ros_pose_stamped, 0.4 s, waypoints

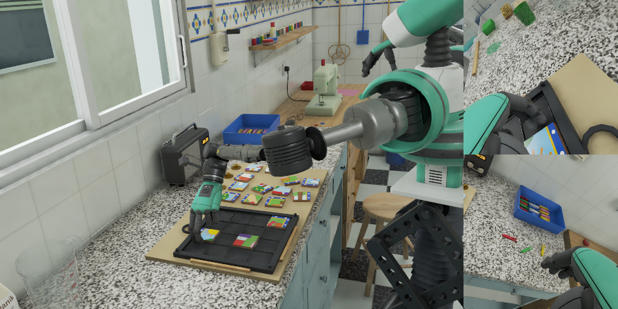R 295 -280 332, 0 -1 -100, 100 0 0, 96, tips 15 -12 123, 21 106 124, 4 106 125, -13 107 122, -28 104 102. L 431 502 34, 0 0 -100, 36 -93 0, 63, tips 14 -8 125, 24 -86 125, 6 -86 125, -10 -40 62, -22 -40 55. Base. Camera -341 1153 638, 66 -67 -36, -73 -68 -8
right_pose: {position: {x: 0.2954, y: -0.2801, z: 0.3320}, orientation: {x: 0.707, y: 0.707, z: -0.002, w: 0.001}}
right_gripper: {position: 0.0960}
right_thumb: {thumb_x: 0.0149, thumb_y: -0.0121, thumb_z: 0.1231}
right_index: {index_x: 0.0211, index_y: 0.1057, index_z: 0.1242}
right_middle: {middle_x: 0.0039, middle_y: 0.1063, middle_z: 0.1253}
right_ring: {ring_x: -0.0125, ring_y: 0.1067, ring_z: 0.1216}
right_little: {little_x: -0.0281, little_y: 0.1044, little_z: 0.1022}
left_pose: {position: {x: 0.4309, y: 0.5017, z: 0.0341}, orientation: {x: 0.983, y: 0.185, z: -0.002, w: 0.001}}
left_gripper: {position: 0.0626}
left_thumb: {thumb_x: 0.0145, thumb_y: -0.0082, thumb_z: 0.1246}
left_index: {index_x: 0.0238, index_y: -0.0857, index_z: 0.1253}
left_middle: {middle_x: 0.0061, middle_y: -0.0859, middle_z: 0.1255}
left_ring: {ring_x: -0.0097, ring_y: -0.0395, ring_z: 0.0617}
left_little: {little_x: -0.0217, little_y: -0.0397, little_z: 0.0550}
base: {forward: 0.0000, left: 0.0000, turn_left: 0.000}

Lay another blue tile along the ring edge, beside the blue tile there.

right_pose: {position: {x: 0.2954, y: -0.2802, z: 0.3320}, orientation: {x: 0.707, y: 0.707, z: -0.002, w: 0.001}}
left_pose: {position: {x: 0.4331, y: 0.4978, z: 0.0482}, orientation: {x: 0.985, y: 0.174, z: -0.002, w: 0.001}}
left_gripper: {position: 0.0631}
left_thumb: {thumb_x: 0.0150, thumb_y: -0.0079, thumb_z: 0.1245}
left_index: {index_x: 0.0237, index_y: -0.0860, index_z: 0.1253}
left_middle: {middle_x: 0.0060, middle_y: -0.0863, middle_z: 0.1255}
left_ring: {ring_x: -0.0097, ring_y: -0.0393, ring_z: 0.0643}
left_little: {little_x: -0.0217, little_y: -0.0397, little_z: 0.0576}
base: {forward: 0.0001, left: 0.0000, turn_left: -0.001}
